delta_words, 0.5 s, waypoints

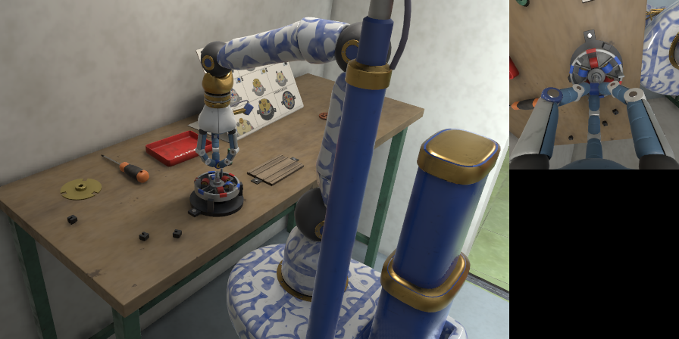R -62 551 985, 0 100 1, 14 1 -99, 12, tips 0 -15 146, 13 8 146, -10 6 144. Base. Camera 667, 3 50 86, 100 -6 0

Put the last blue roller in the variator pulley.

R left 19 down 32 near 28 ccw 11 close 12t500507497i493492496m503498498 B500500500
